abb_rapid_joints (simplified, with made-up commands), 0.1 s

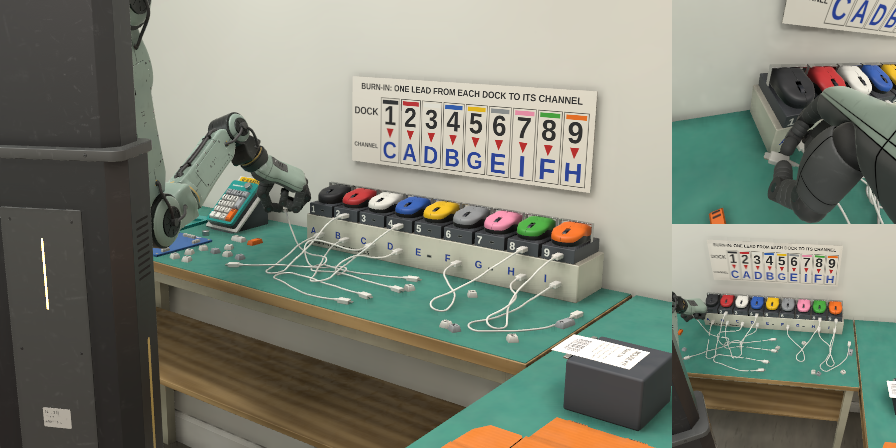R joints 9 6 111 -24 -81 64, 614 -150 85, 34 11 -93, 33 -94 1, 2, tips 22 41 128, 25 68 131, 9 54 75, -13 52 68. Torso joints 635. Base. Camera -1298 -672 552, 95 20 -24, 21 -98 0
MoveAbsJ [9.3,6.2,110.8,-23.8,-81.2,64.2], v10, fine, tool0;
g_MoveTo 1.5;
Set_thumb [22.3,40.8,128.4];
Set_index [24.9,68.4,130.7];
Set_middle [8.5,54.5,75.4];
Set_ring [-13.3,51.6,67.7];
Set_torso [635.3];
Set_base [0.0,0.0,0.0];

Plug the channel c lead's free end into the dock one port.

MoveAbsJ [7.6,7.2,109.2,-30.0,-84.6,72.4], v300, fine, tool0;
g_MoveTo 0.0;
Set_thumb [25.3,60.7,117.3];
Set_index [28.3,49.5,118.6];
Set_middle [8.5,54.5,75.5];
Set_ring [-13.2,51.1,67.9];
